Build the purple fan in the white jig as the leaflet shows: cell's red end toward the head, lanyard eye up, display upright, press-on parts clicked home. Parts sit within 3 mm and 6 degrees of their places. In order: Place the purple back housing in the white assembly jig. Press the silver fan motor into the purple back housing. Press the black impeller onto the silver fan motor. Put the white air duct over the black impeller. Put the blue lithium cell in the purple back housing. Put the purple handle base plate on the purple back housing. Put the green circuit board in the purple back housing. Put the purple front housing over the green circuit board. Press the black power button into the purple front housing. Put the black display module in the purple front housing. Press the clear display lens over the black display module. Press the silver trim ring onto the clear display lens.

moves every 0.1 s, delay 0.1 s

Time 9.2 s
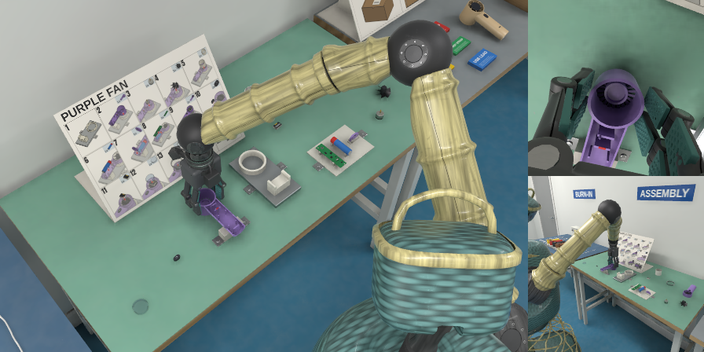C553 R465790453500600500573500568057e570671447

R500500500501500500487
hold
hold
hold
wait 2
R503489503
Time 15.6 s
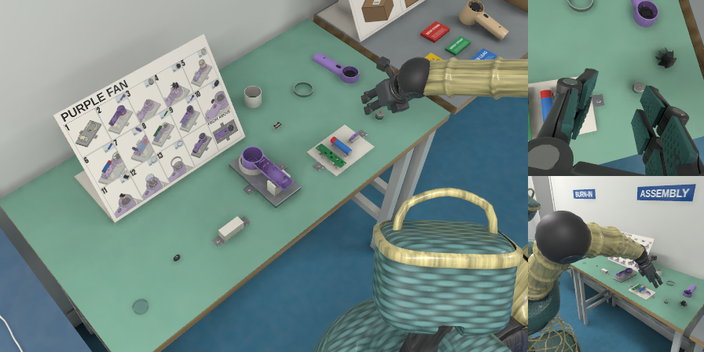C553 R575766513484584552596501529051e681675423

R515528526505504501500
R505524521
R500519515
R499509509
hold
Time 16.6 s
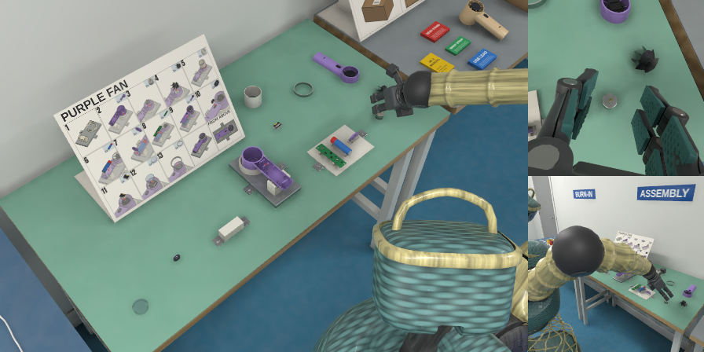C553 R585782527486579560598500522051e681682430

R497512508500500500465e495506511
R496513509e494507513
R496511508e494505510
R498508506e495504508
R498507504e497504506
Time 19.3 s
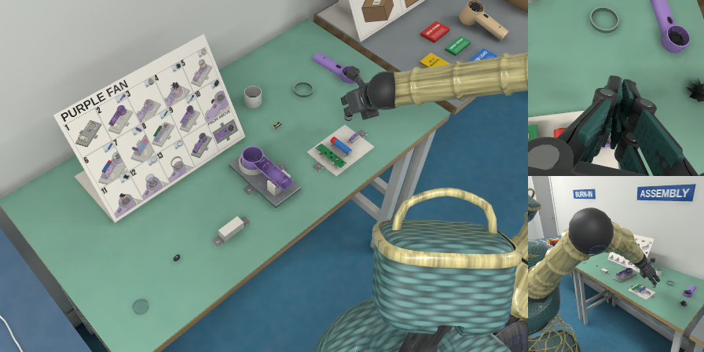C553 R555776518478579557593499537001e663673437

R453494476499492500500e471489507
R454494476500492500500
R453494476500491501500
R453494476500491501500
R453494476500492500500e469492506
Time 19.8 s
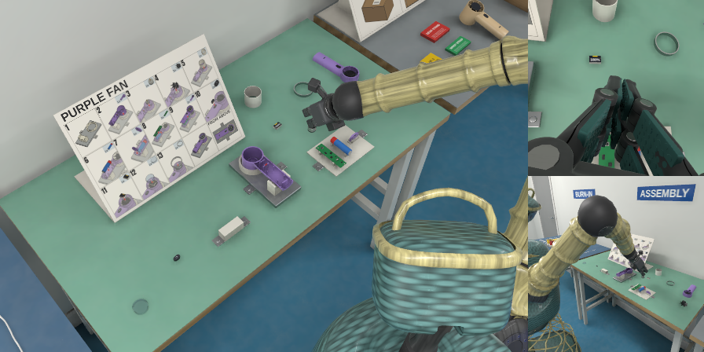C553 R530773504469579553586500550001e645666440

R453495476500492500500
R454494477500492501500
R455495477500492501500
R458498478500493500500e469496505
R463502481500494500500
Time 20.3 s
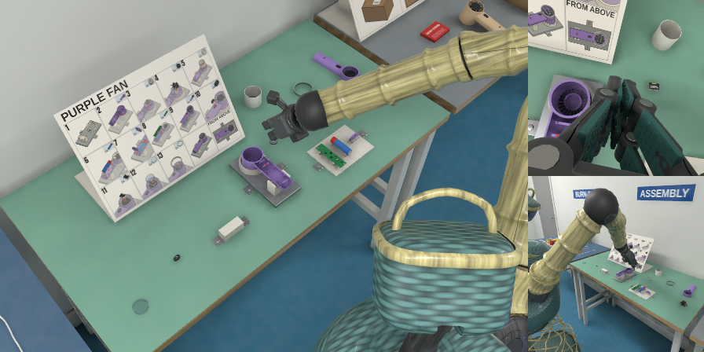C553 R507771492462579549579500561001e626661441

R477509489499495501500
R490512495
R498509499
hold
hold
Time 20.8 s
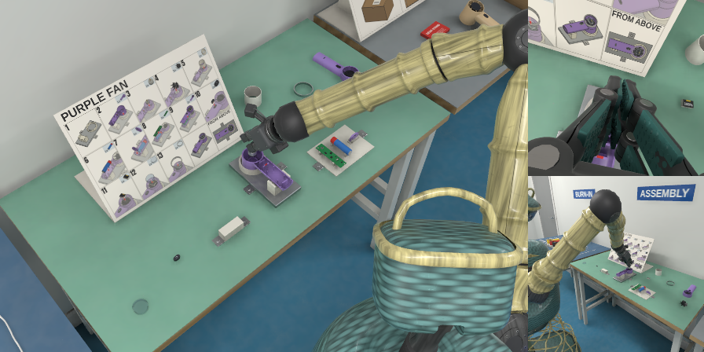C553 R493775485458579545574500568001e617662445

hold
R501508501
R501516501
R500518501
R500516501
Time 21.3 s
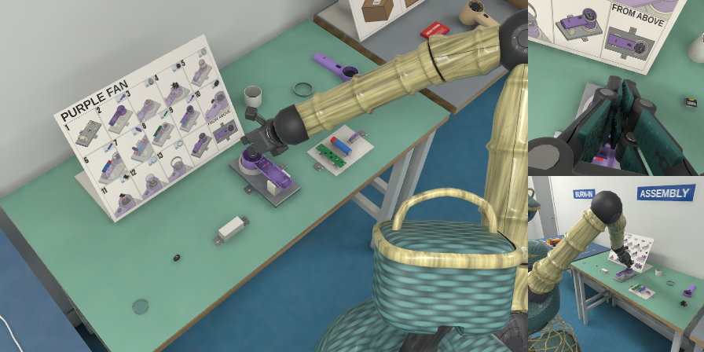C553 R493778486458579545574500568001e616664446

R500512500
R500509500
R500505500
hold
hold
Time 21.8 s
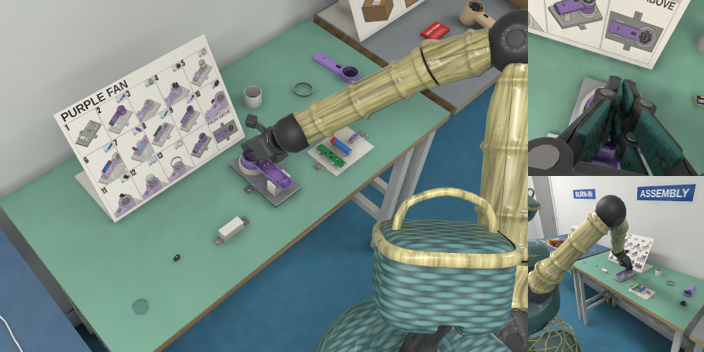C553 R493784486458579545574500568001e614667449

R500504500
R500507500
R500510500
R500512500
hold
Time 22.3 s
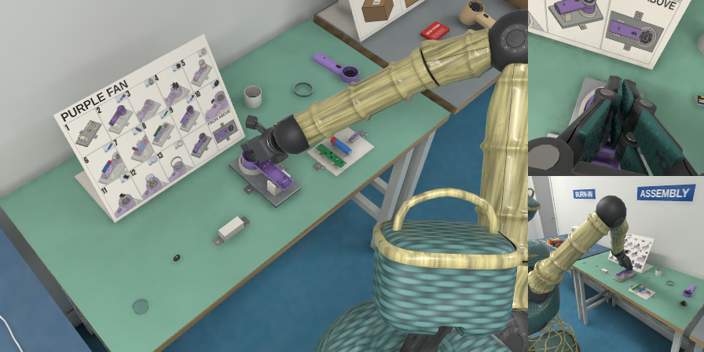C553 R493785486458578545573500568001e614667450

hold
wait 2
R500507500
R500504500
R500501500
R500498500
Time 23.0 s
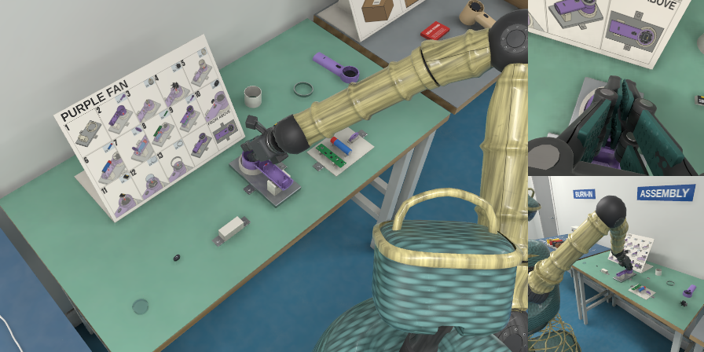C553 R493785486458579545574500568001e614667450

R500497500
R500497500
R500498500
R500499500500500499500
hold
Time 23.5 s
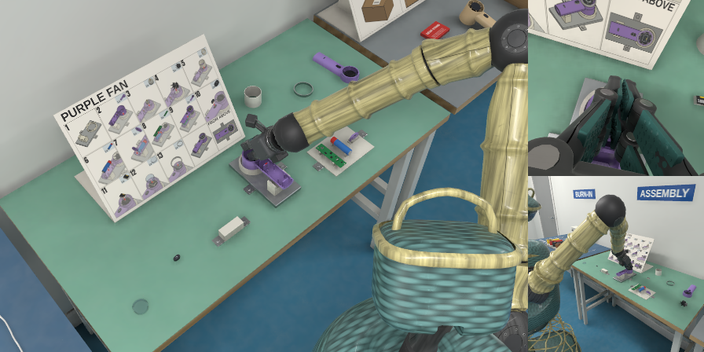C553 R493784486458579545574501568001e614666449

hold
R500502500
R500504500
hold
R500501500500500500510
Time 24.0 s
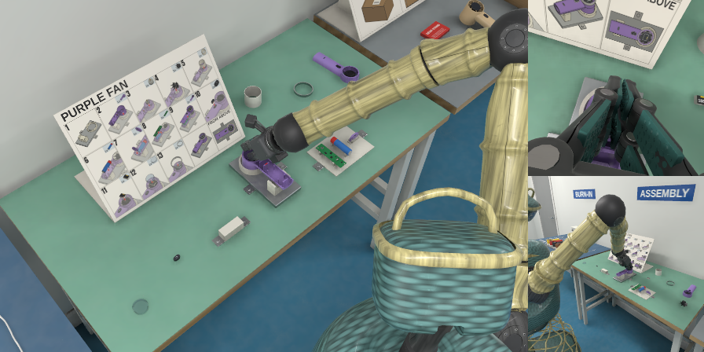C553 R493785486459579545574500568001e613666449

R501500500500500500504
hold
R500502500
hold
hold
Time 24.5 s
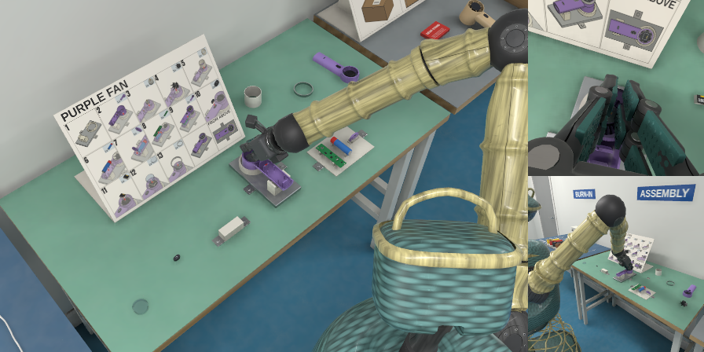C553 R494785486459579545574500568010e613666449

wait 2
R500488500
R501476501500500500504e510490488
R509473506499500499500e517491488
R519479515497500497507e524496492
R530490523495500496500e531505499
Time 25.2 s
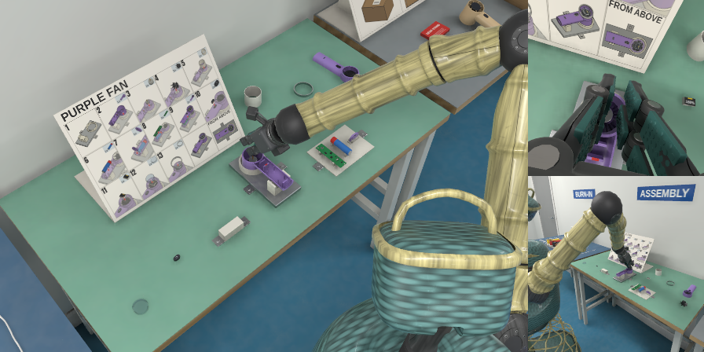C553 R495777487459580545574500568014e617663445

R537499528494500495505e536514506
R539502530494500495500e536520509
R539502531494500495506e535521509
R539502530494500494500e533522509
R540502530494501494506e530522508
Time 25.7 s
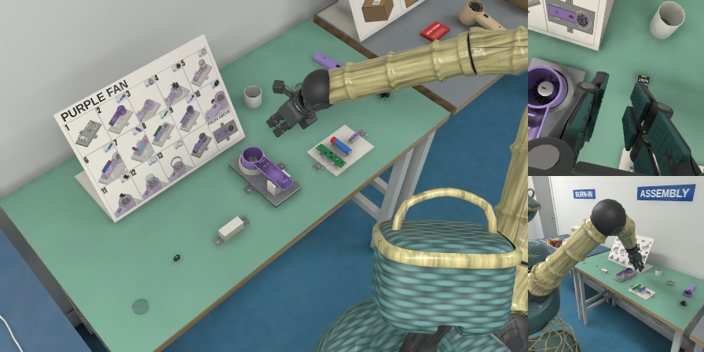C553 R515775502466587535573501568032e637671448

R540502531495501494500e526520506
R540502530495500494506e522519505
R539502530494500494500e519518505
R539502530494500494506e515516505
R539501531495500494500e513514504
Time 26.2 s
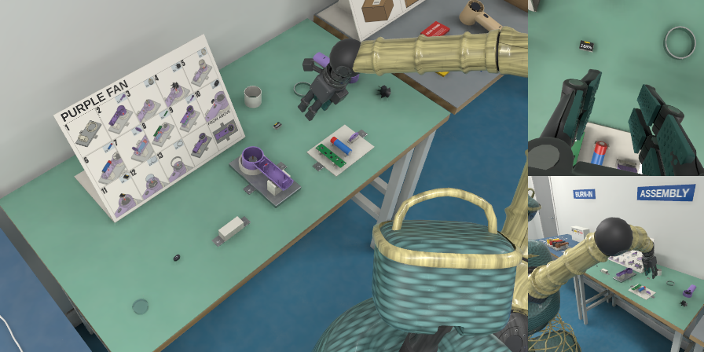C553 R537776519476594525574501568044e651683452

R539501530495501494506e510513504
R539502530494501494500e507512505
R540502531494500494505e504511506
R540501531495500494500e501510506
R539501530495500494506e499510507
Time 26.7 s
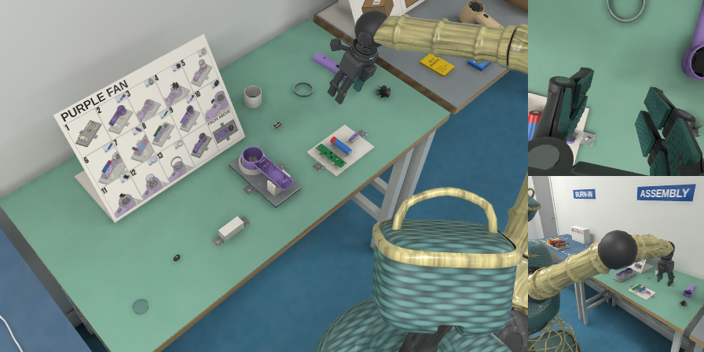C553 R559777537486598514574501568062e657690454

R539501530495500494500e496510508
R538501530495501494505e493509509
R537501529495501494500e492509510
R534502526495500494500e490508510
R523507518497500495500e492507508
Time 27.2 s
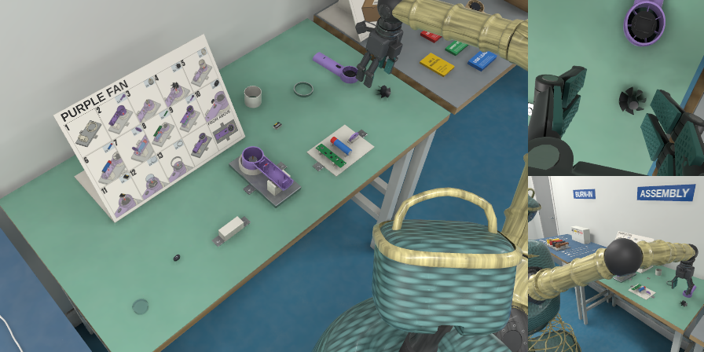C553 R580777553496600503574501567074e656696459

R510510509
R503506503
hold
hold
hold
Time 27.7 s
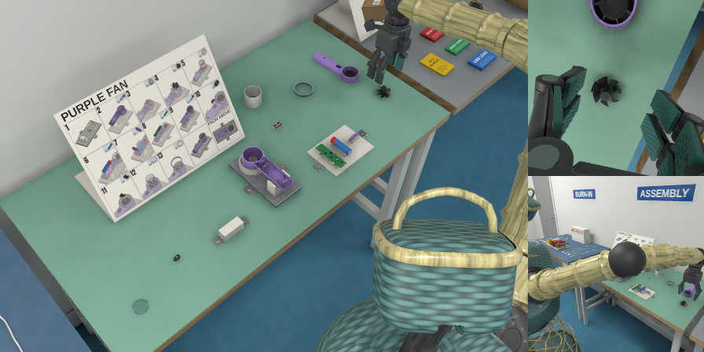C553 R587781559500600500574500567074e654699461

hold
hold
R498499499
hold
hold
hold
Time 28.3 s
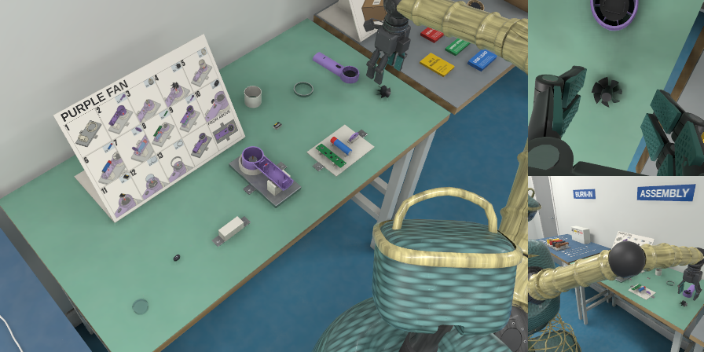C553 R587781559500600500574500567074e654699461

R498508497500500500468
R497516494500500500460
R497517495500500500460
R498513497500500500468
R498511498
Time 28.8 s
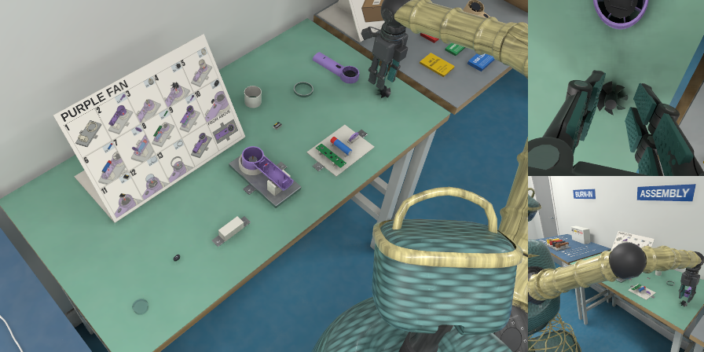C553 R586787557500600500574500567033e654700462

R499509499
R500505499
hold
hold
R499499500500500500489
hold
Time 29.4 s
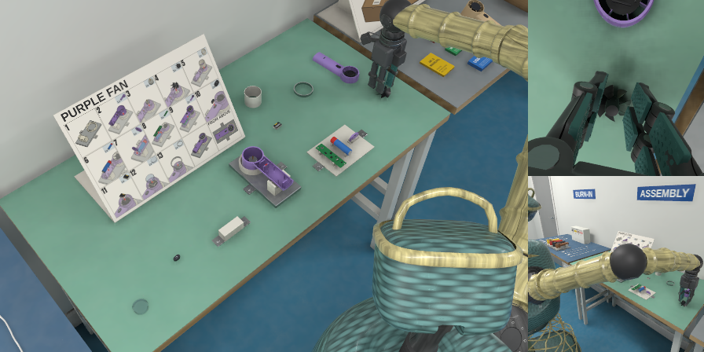C553 R586790557500600500574500567030e654701462

hold
hold
hold
hold
R500500499500500500490
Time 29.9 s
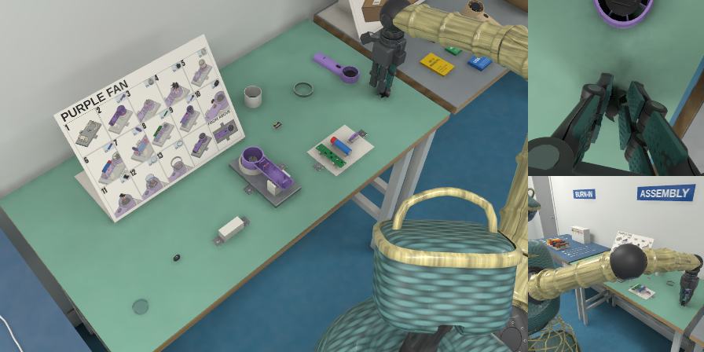C553 R586790557500600500574500567019e654701462

hold
hold
hold
R499500500500500500494
hold
hold
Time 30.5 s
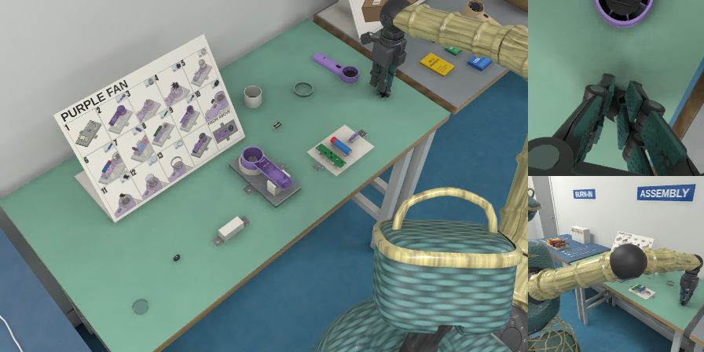C553 R586790557500600500574500567015e654701462

hold
hold
R496489497
R491480493e501493496
R478479484e497490496
R466486476e492487496
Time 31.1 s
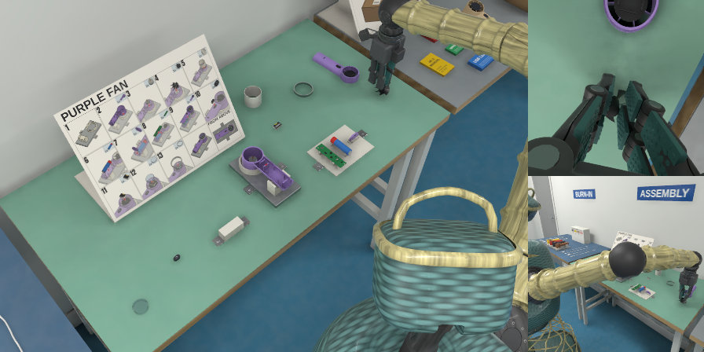C553 R583785555500600500574500567015e654699461

R459491471e487485497
R458492469e486485498
R457492469e484486498
R457494469e483487499
R456494469e481486499
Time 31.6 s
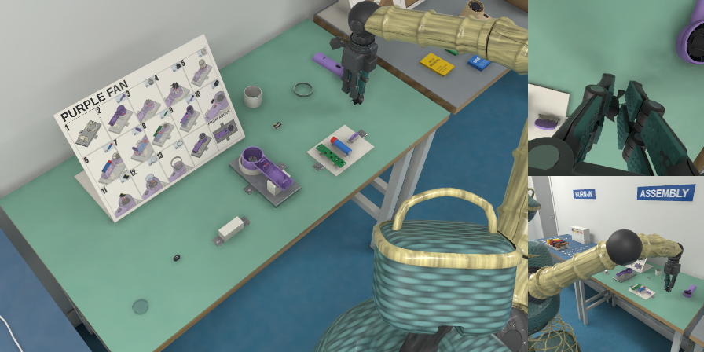C553 R560780538500600501574499567015e647691459

R457492469e479486499
R457492469e477487499
R456493469e476487498
R457493469e475487498
R457493468e474488498
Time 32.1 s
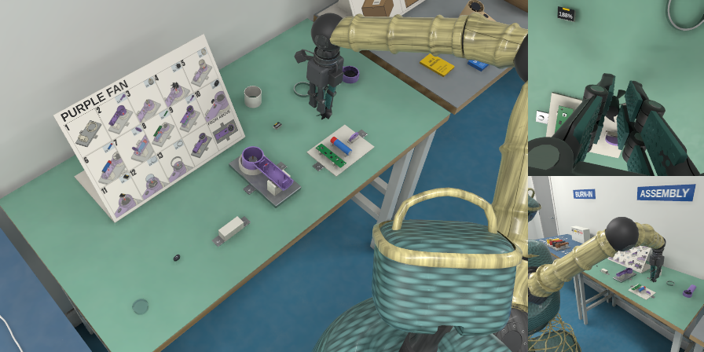C553 R537777521500600500574500567015e635683458

R457493470e473488498
R457494470e471489498
R458494469e471489497
R457493469e470490496
R457493469e469490496
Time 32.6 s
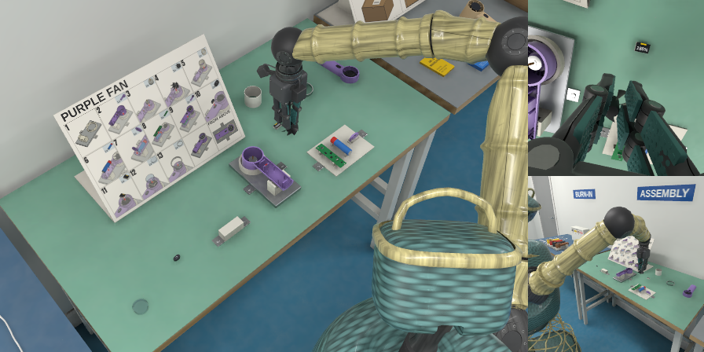C553 R513774504500600500574499567015e619676457

R458494470e468491496
R461497472e470493496
R466501475e473496497
R479508485
R491513493
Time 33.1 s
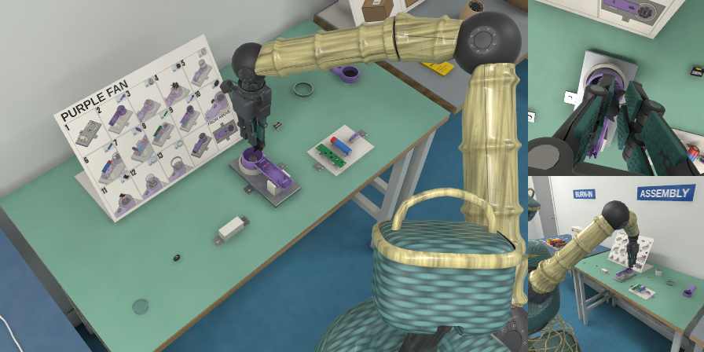C553 R493772488500600500574499567015e601672454

R498509498
R499502500
hold
hold
R501501500
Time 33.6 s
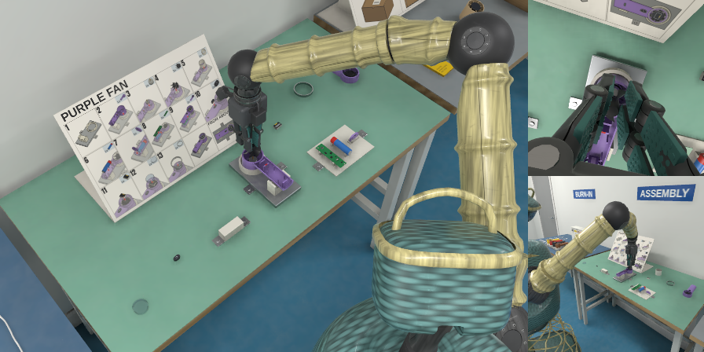C553 R491776488500600500574500567015e599672455

hold
R501502499
R501507499500499500500
R501510499
R500510499
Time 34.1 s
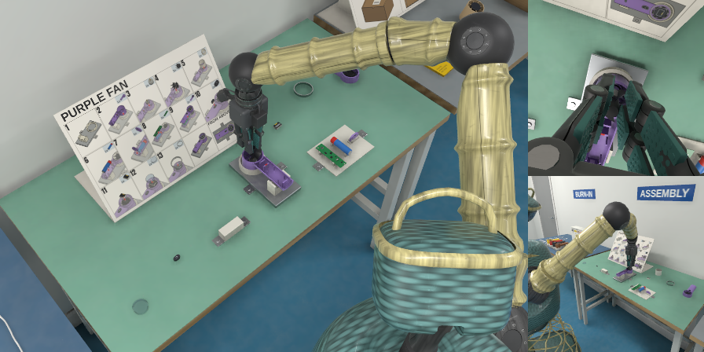C553 R492777487500600500573500568015e599673455

R500509499
R500509500
R500507500
hold
hold
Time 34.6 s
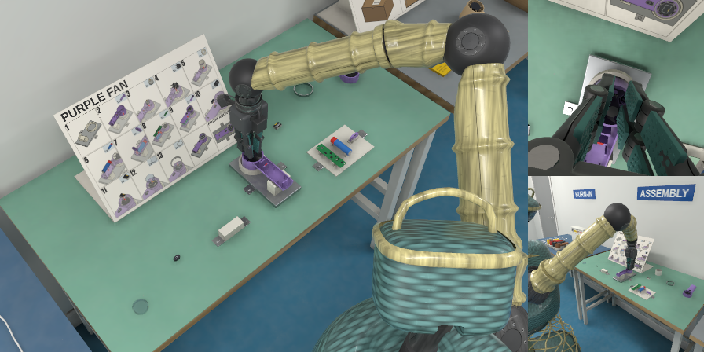C553 R492782487500600500573500568015e597674456

R500504500
R500506500
R500509500e500506504
R500511500
R500511500
R500511500500500500500
hold
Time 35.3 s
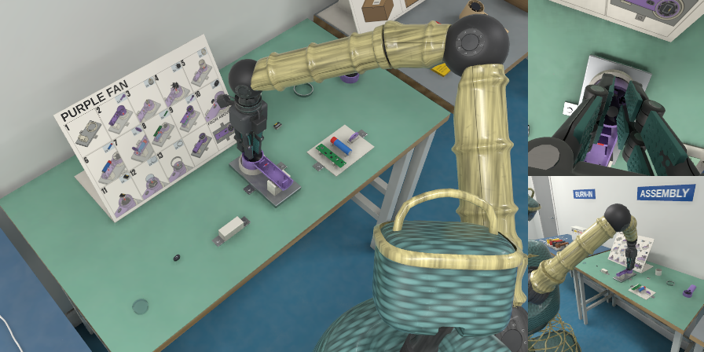C553 R492782487500600500573500568015e597675456

R501510500
R501507500
R500503500
R500500500
R501498500
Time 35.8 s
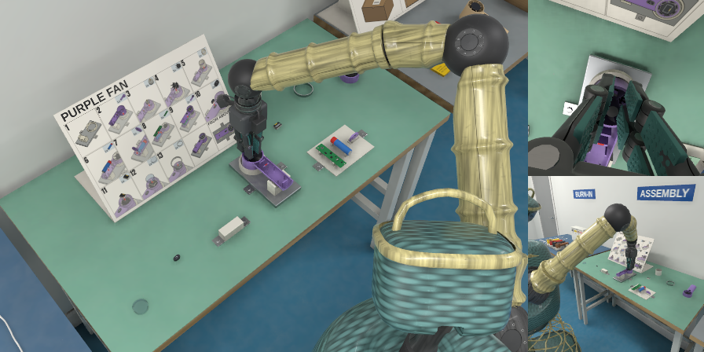C553 R492782487501600500573500568015e597674456

R501497500
R500496500
hold
hold
hold
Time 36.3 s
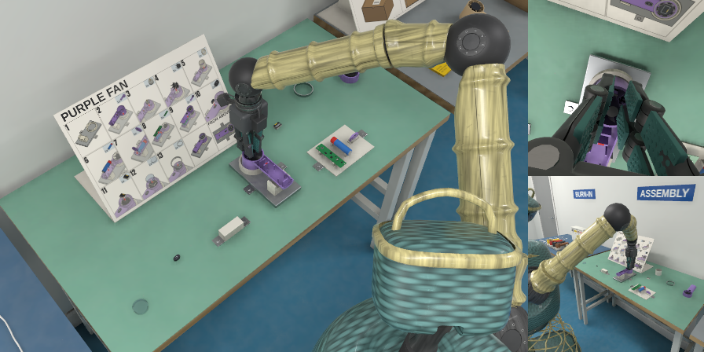C553 R492781487500600500573500568015e598674456

R500502500
R500504500
hold
R500501499500500500511
hold
R500500500
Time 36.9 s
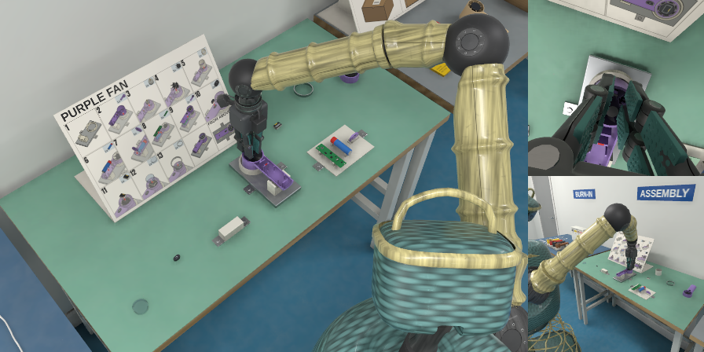C553 R492782487500600500573500568019e597674456

hold
hold
hold
R501490502
R504481506500500500518e508497498
R511484519e513503503
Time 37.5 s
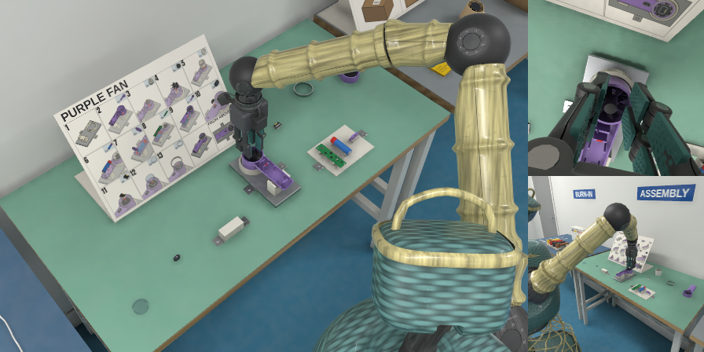C553 R492779488500600500573500568027e598674456

R518494533500500500532e514509508
R522499541e515512509
R523498542500500500523e514512509
R520498542e510513510
R516498545501500500514e504513510
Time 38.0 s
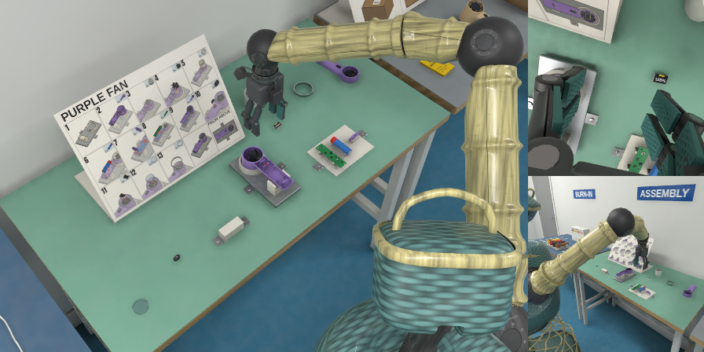C553 R503775507500600499573500568080e606678459

R507499546e494515511
R497498546e484518512
R486498544e473520513
R479499542e465521512
R476499539e462521510
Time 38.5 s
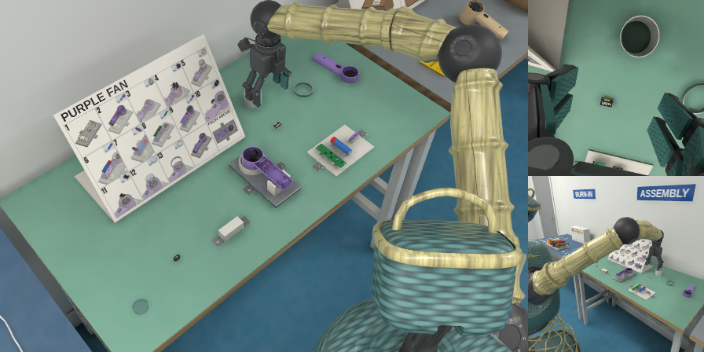C553 R502774532500600499573501568088e601688466

R476500534e463521509
R483505522
R491509510
R495506502
hold
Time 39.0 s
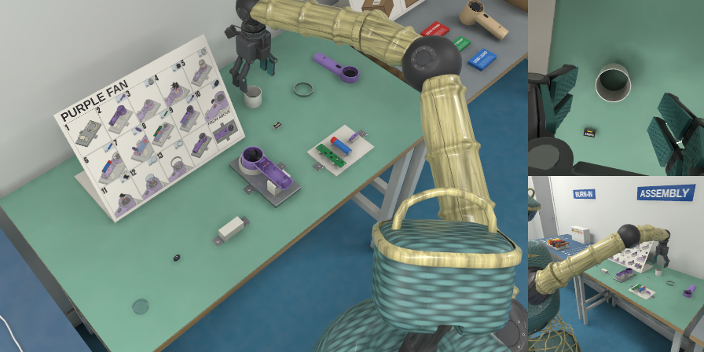C553 R494777545500600499573500568088e585697470

hold
hold
hold
R501500500
R501504499500500500483
R501513498
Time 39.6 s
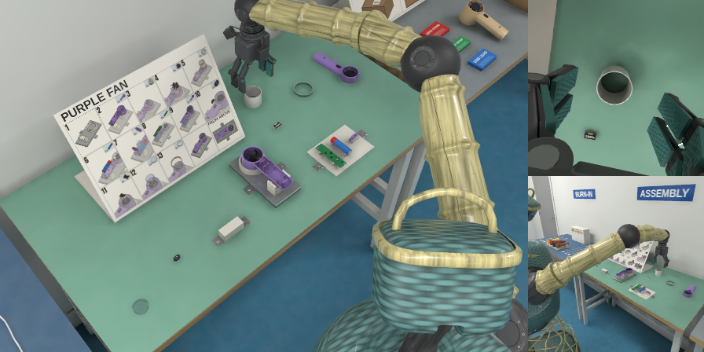C553 R493777545500600500573500568088e585697470

R500518498500500500480
R500517499
R500513499
R500510499
R500507499
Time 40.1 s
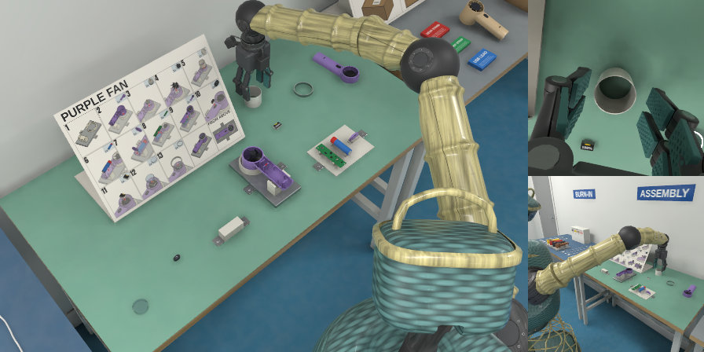C553 R493785545500600500573500568064e585700471

hold
hold
R499500500500500500486
hold
hold
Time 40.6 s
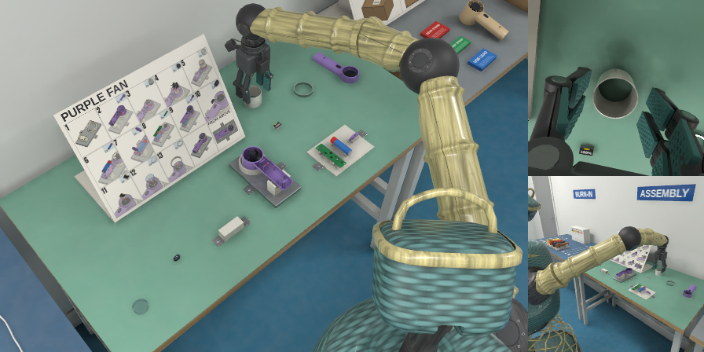C553 R493787544500600500573500568061e585700471

hold
R500499499500500500492
hold
hold
hold
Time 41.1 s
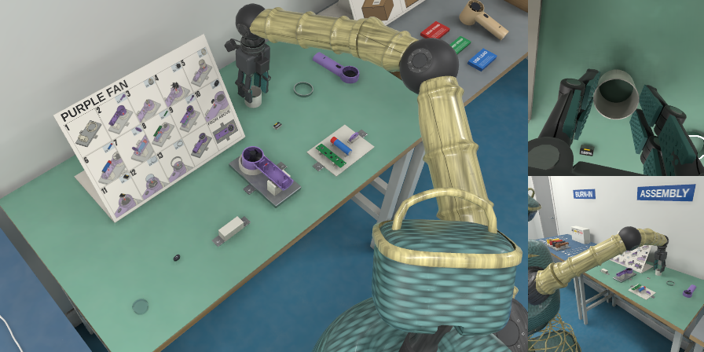C553 R493787544500600500573500568047e585700471

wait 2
R501489498e504497499
R504479493e509490496
R511475480e520479492
R517477468e529472488
R517479461e531471486
